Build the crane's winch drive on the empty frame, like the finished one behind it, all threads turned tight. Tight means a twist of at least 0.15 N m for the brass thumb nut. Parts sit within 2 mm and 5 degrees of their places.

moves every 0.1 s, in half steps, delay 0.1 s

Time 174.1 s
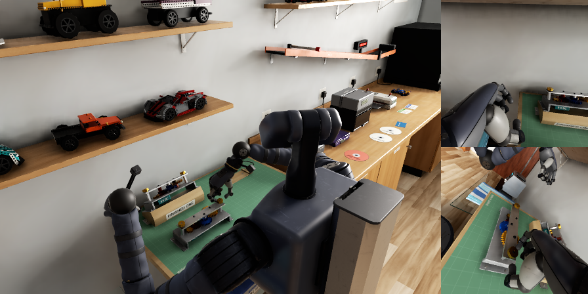C527 R492691510500600500411500454018t517524606i517570608m506544574r490540566l479539560e588659525 L415664463524579556592500461022t516479606i517428608m506457574r490459566l479461559e444693385

R475502469i500499500
R512500465
R521500458i500501500
R517500452t506501500
R529502473t506502499
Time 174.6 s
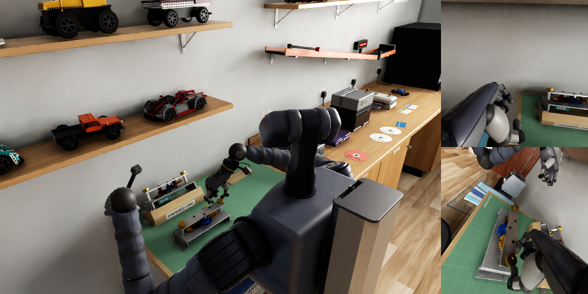C527 R491691503500600500411500454020t514522608i517569608m506544574r490540566l479539560e587660525 L416663464524580556592500461022t516479606i517428608m506457574r490459566l479461559e444693385

R542500506t504503498
R523498531t500501500 L498500500
R492500533t499500500
R484502522 L500500502
R490502515
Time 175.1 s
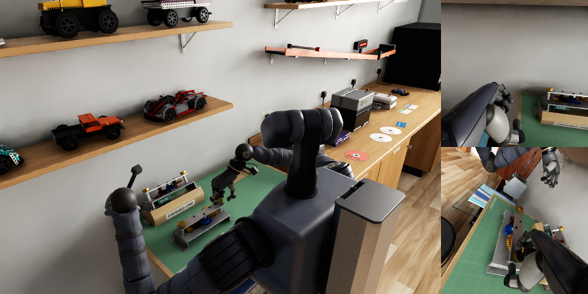C527 R494691505500600500411500454019t518525606i517573608m506544574r490540566l479539560e591659525 L416663463524579556592500461022t516479606i517428608m506457574r490459566l479461559e444693385

Ri500496499
hold
Ri500496499
R502500504i500495499
R502502520
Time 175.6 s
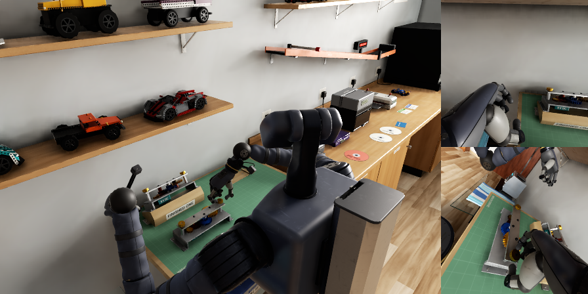C527 R493691506500600500411500454019t517524606i517572608m506544574r490540566l479539560e591659525 L416663463524579556592500461022t516479606i517428608m506457574r490459566l479461559e444693385

R498502534i501494499
R474502517e473496505
R451502487
R475502469i499500500
R514500465i500503500
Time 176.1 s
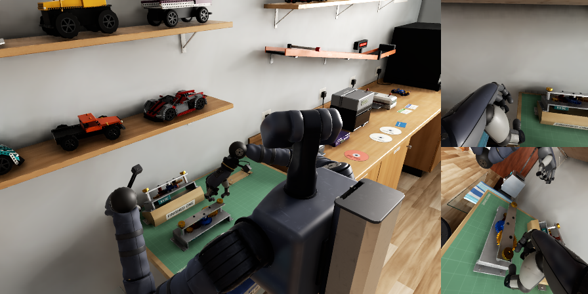C527 R487692507500600500411500454016t517524606i518566607m506544574r490540566l479539560e585659525 L416663464524580556592500461022t516479606i517428608m506457574r490459566l479461559e444693386

R523500458
R517500452i500502500
R527500473t506502499
R541500510t504503499 L494502495
R523500533t501501500
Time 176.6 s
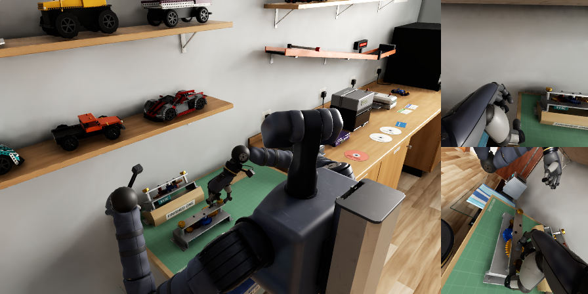C527 R494691500500600500411500454018t518524606i517569607m506544574r490540566l479539560e593659525 L416664463524579556592500461022t516479606i517428608m506457574r490459566l479461559e444693385

R494500536t499500500
R484500540
R485502547
R468504521i499495499
R453502487i500495500
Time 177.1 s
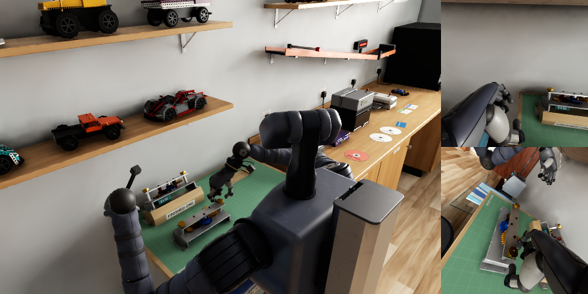C527 R492692510500600500411500454018t517524606i517571608m506544574r490540566l479539560e588659525 L415664463524579556592500461022t516479606i517428608m506457574r490459566l479461559e444693385

R477500467i500499500
R512500465
R521500458i500501500
R517500452t506501500
R529502475t506502499e530492499
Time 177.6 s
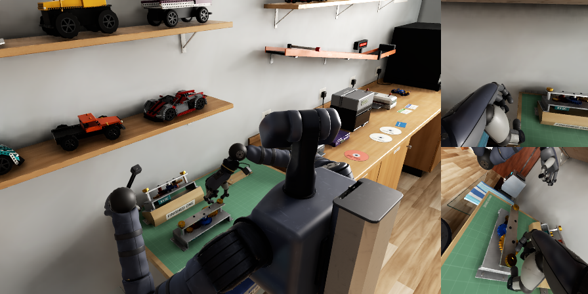C527 R491691503500600500411500454020t514522608i517569608m506544574r490540566l479539560e587660525 L416663464524580556592500461022t516479606i517428608m506457574r490459566l479461559e444693386

R541500508t504503498
R523500531t501501500
R492500535t499500500
R483500542
R485502547
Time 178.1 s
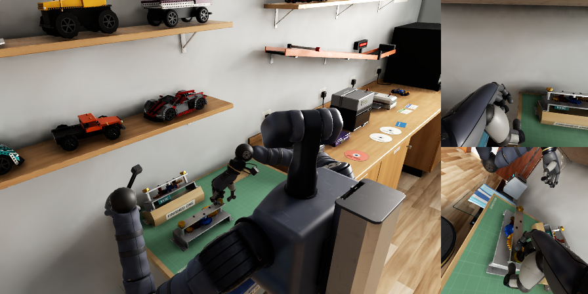C527 R494691506500600500411500454019t518525606i517573609m506544574r490540566l479539560e591658525 L416663463524579556592500461022t516479606i517428608m506457574r490459566l479461559e444693385

R470504519
R453502487i500496499 L504498502
R475500469i500499500
R512500465
R521500458i500501500
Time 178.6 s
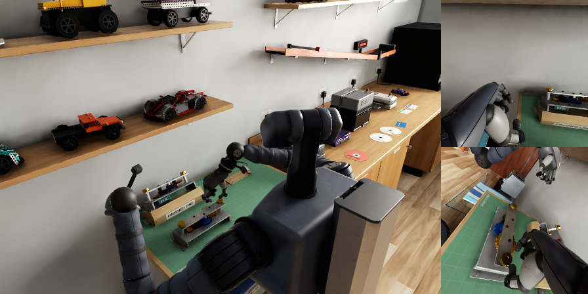C527 R488692506500600501411500454018t513524606i517569608m506544574r490540566l479539560e586659525 L415664464524579556592500461022t516479606i517428608m506457574r490459566l479461559e444693386

R517502452t506501500
R529502473t507502499
R542500506t504503498 L494502495
R523498531t500501499
R492500535t499500500
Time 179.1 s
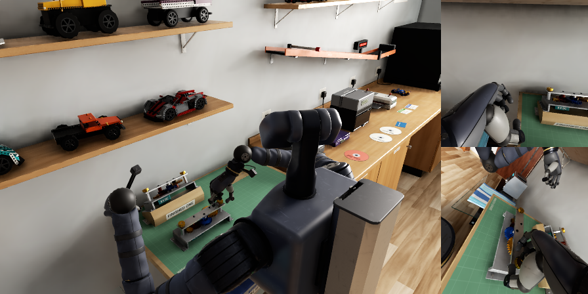C527 R496691502500600500411500454017t519525606i517570608m506544574r490540566l479539560e593659525 L415663463524579556592500461022t516479606i517428608m506457574r490459566l479461559e444693385

R483500542
R485502547t499499501
R470504519i500495499
R453504487i500496499
R475500469i500499500
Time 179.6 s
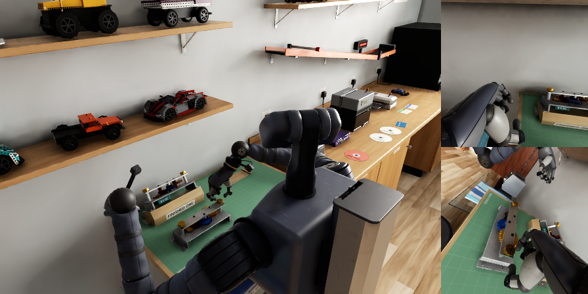C527 R490692509500600500411500454018t517524607i517569607m506544574r490540566l479539560e585660525 L416663464524580556592500461022t516479606i517428608m506457574r490459566l479461559e444693385

R512498463
R523500458e518496500
R519500454t507501499i500501500
R533500471t510502498
R546498503t509504497
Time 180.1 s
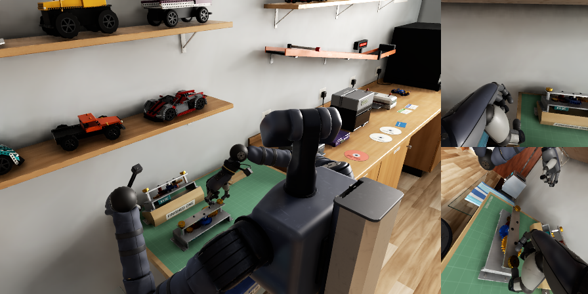C527 R492692501500600500411500454019t515522607i517569608m506544574r490540566l479539560e590659525 L416663464524580556592500461022t516479606i517428608m506457574r490459566l479461559e444693385

R521498528t502501499
R489500531t499500500
R482500522t497500501
hold
R492500519
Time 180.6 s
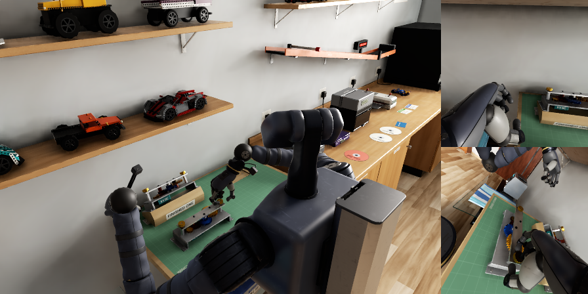C527 R495692503500600500412500453017t518525606i519569607m506544574r490540566l479539560e591659525 L416663463524579556592500461022t516479606i517428608m506457574r490459566l479461559e444693385

Ri498501501
hold
R494500521
R494500538
R489500551i497501501
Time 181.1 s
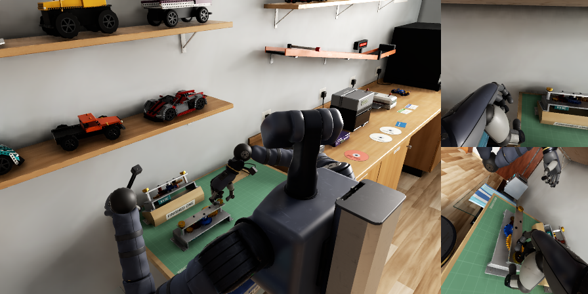C527 R495692504500600499412500452017t517525606i519570608m506544574r490540566l479539560e591659525 L416663463524579556592500461022t516479606i517428608m506457574r490459566l479461559e444693385

R464502538i496498500
R448508496i498495499
R475502469i500498499
R514496461
R523498458t502500500
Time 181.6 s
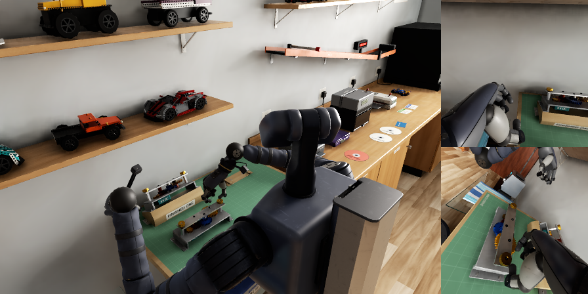C527 R488692505500600501411500454017t510524606i517569608m506544574r490540566l479539560e586660525 L415664463524579556592500461022t516479606i517428608m506457574r490459566l479461559e444693385

R519500454t508500500
R539500470t513500500
R559500490t518500500
R535496508t519500499
R493496531t503500500
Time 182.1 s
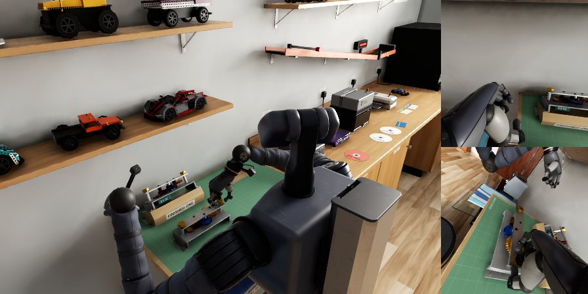C527 R496691503500600500411500454017t520524606i517569608m506544574r490540566l479539560e593659524 L416663463524579556592500461022t516479606i517428608m506457574r490459566l479461559e444693385

R479504542t498500500e485494504
R478502554e491490505
R457500546i498503502
R434502531t499500500i497503502
R456504515i496504502
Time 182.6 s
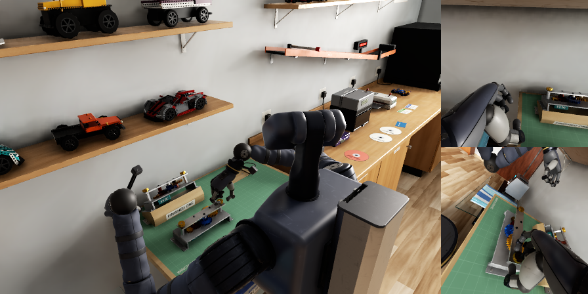C527 R491691505499600501412500452016t518525606i519568607m506544574r490540566l479539560e586659525 L417662462524579556592501461022t516479606i517428608m506457574r490459566l479461559e444693385

R505506472i498501500
R521494454i500500499
R518494448
R533498469
R551498493t516502498
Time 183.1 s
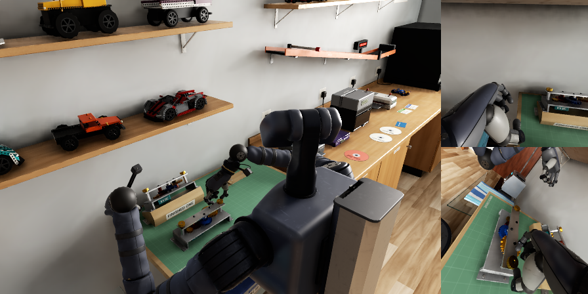C527 R491692502500600500411500454020t507522608i517570607m506544574r490540566l479539560e589659525 L416663464524580555592500461022t516479606i517428608m506457574r490459566l479461559e444693386

R516496518t508502498
R475500524t501500500
R470502517
Rt498500501
hold
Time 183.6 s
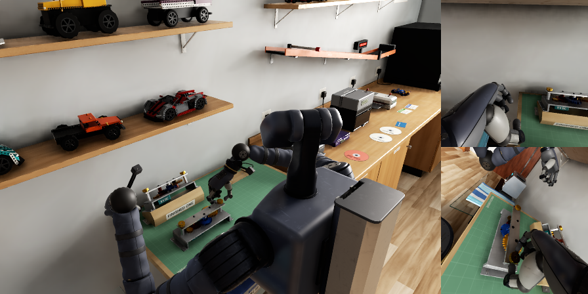C527 R491692505500600500411500454018t518524606i517570607m506544574r490540566l479539560e589659525 L416664464524580556592500461022t516479606i517428608m506457574r490459566l479461559e444693385

R502498498t499500500
hold
hold
R498502500
hold
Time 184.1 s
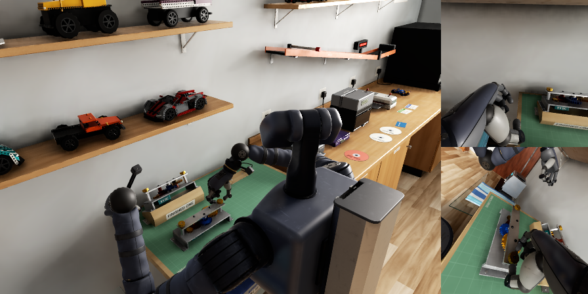C527 R491692505500600500411500454018t517524606i517570607m506544574r490540566l479539560e589659525 L416663463524579556592500461022t516479606i517428608m506457574r490459566l479461559e444693385

hold
R500500502
hold
hold
Rt500505500i500496501
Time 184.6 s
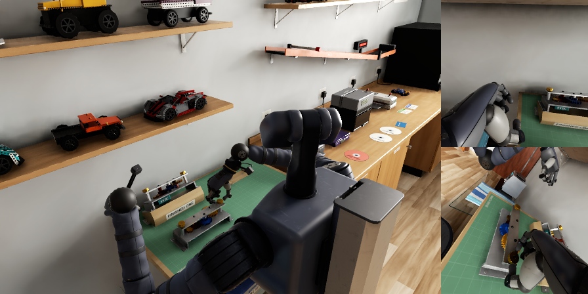C527 R491692505500600500411500454018t517524606i517570607m506544574r490540566l479539560e589659525 L416663463524579556592500461022t516479606i517428608m506457574r490459566l479461559e444693385

hold
Ri500495500
Rt500497500i501495500
Ri501495500
Rt500501499i500497499
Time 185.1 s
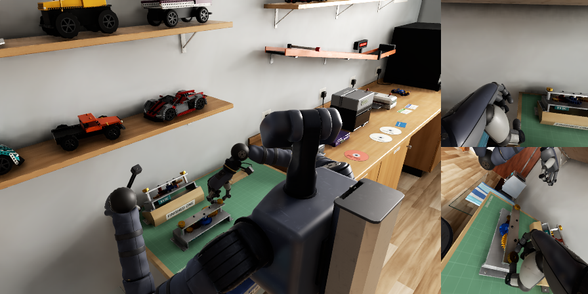C527 R491692505500600500411500454014t517526607i518564609m506544574r490540566l479539560e589659525 L416663463524579556592500461022t516479606i517428608m506457574r490459566l479461559e444693385

Rt501510496i501491495m500500498r500500497l500500498
Rt502516494i503486492m500500497
Rt502516493i503485491m500500497l500500497
Rt502518492i503482490m500500497r500500497
Rt502519492i503482490m500500497l501500498
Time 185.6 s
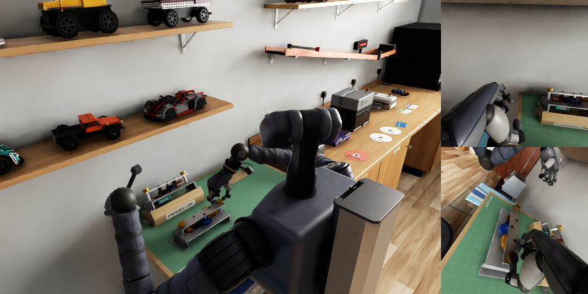C527 R491692505500600500411500454011t517528606i519564608m506544570r491540563l479540557e589659525 L416663463524579556592500461022t516479606i517428608m506457574r490459566l479461559e444693385

Ri503481489m500500497r500500497l501501498
Rm500500497r500500497l501501498
hold
Rm500500497r499500497l500500498
R502502502500508500500
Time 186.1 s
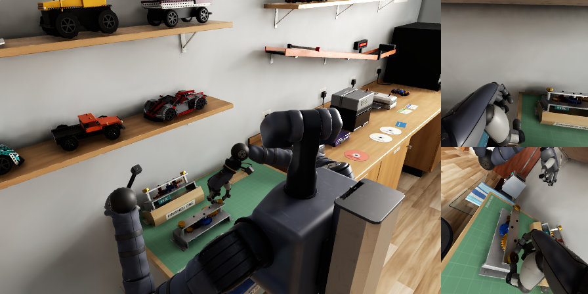C527 R492691505500600500411500454010t516529607i518564608m506544566r491540559l479540554e589659525 L416663463524579556592500461022t516479606i517428608m506457574r490459566l479461559e444693385

R504502502500524500500m500500497r500501498l500500498
R506502503500534500500
R506502503500536500500
R506502505500538500500t506518491m500501499r499501499l500501499
R506502505500540500500 L502500502
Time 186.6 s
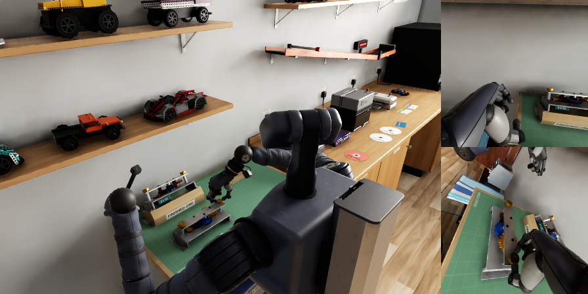C527 R492691504500600500401500483010t511529607i518564608m506545563r490541557l479541552e592659525 L416663463524579556592500461022t516479606i517428608m506457574r490459566l479461559e444693385

R506502505500540500500e508496501
R505502507500540500500t510518490r500502499
R505502507500540500500
R505502507500542500500
R505502509500534500500t513518490i503481489
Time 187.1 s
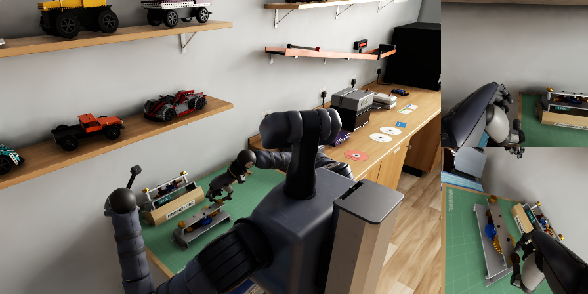C527 R492691504500600500401500514010t508530607i518564609m506545562r490543556l478542551e592660524 L416664463524579556592500461022t516479606i517428608m506457574r490459566l479461559e444693386

R505502509
hold
Rt514518490
hold
R504502504t508510496i499489495
R502504504t499500500i500499500
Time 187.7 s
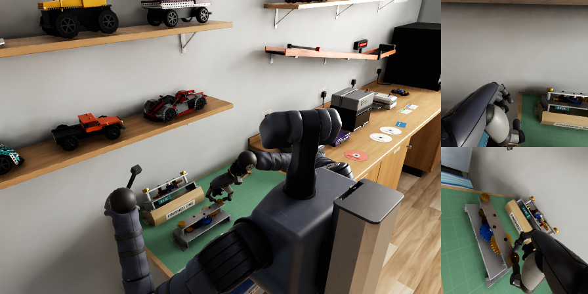C527 R492691505499600500402499520010t509530607i521564609m506545562r490543556l478542551e591660524 L416663463524579556592500461022t516479606i517428608m506457574r490459566l479461559e444693386

R499504506t500498500i500501500
Rt499497500i501503500
R500502502t498495501i500505500
Rt501495500i499506500m500499503r500499502l500499502
Rt504497500i497504500m500499506r500497503l500499504
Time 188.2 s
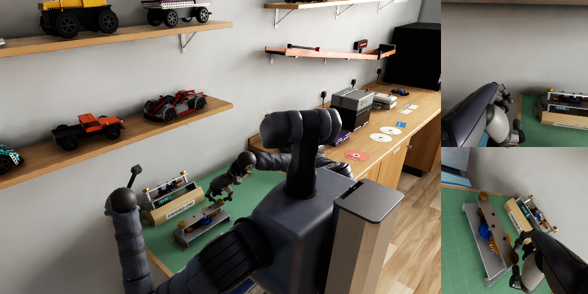C527 R492692505500600500402500522017t509525607i521569609m506545563r490543556l478541552e591661524 L416664464524579556592500461022t516479606i517428608m506457574r490459566l479461559e444693386

Rt506499499i497502499r500498506l500499503
Rt506500499m500500506r500499504l501499505
R500498498i498499499m500500506
Rt502500500r500500502l501499504
Rm500500503r500500502l500500502
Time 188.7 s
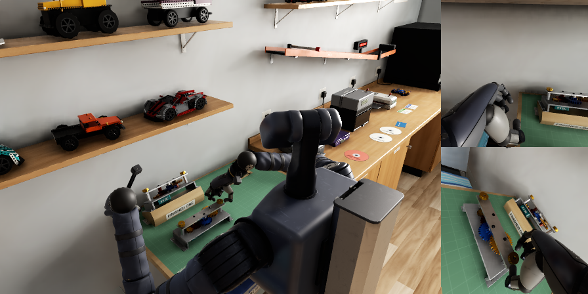C527 R492691505500600500402500522018t516524606i517570607m506544573r490540563l479539558e591661524 L416663463524579556592500461022t516479606i517428608m506457574r490459566l479461559e444693386

Rr500500502
Rr500500502l500500501
R502496500500502500500t500496500i499505500r500500502
R505470507498504500500t499488505i498513506r500500502
R509444513496506502500t499485513i498519517
R512446517493516507500t499479516i499524516
